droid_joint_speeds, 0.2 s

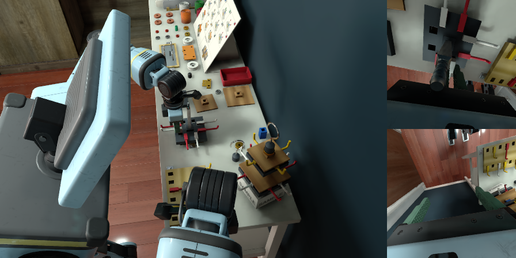R joints 154 44 -95 112 -55 100 -110, 388 -189 1182, 0 0 -100, 0 100 0, 110. L joints 119 83 -100 132 86 -85 -132, 353 370 924, 1 0 -100, 0 -100 0, 11. Torso joints 426. Base. Camera 342 -451 1837, 6 66 -75, 99 -13 -3

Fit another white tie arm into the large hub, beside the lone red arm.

[0.00, 0.00, 0.00, 0.00, 0.00, 0.00, 0.00, 0.00, -0.01, -0.02, -0.01, -0.01, -0.01, 0.02, 0.00, 1.00, 0.000, 0.000, 0.000, 0.00]
